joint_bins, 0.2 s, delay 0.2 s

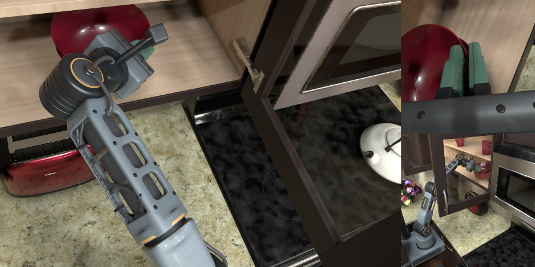R joints -18 22 49 -61 76 -92, 612 9 581, 62 -69 -37, -78 -49 -40, 7. Torso joints 578. Camera 167 153 1023, 46 -34 -82, -37 -91 16

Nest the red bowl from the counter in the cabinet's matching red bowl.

129 131 124 131 131 120 0 128
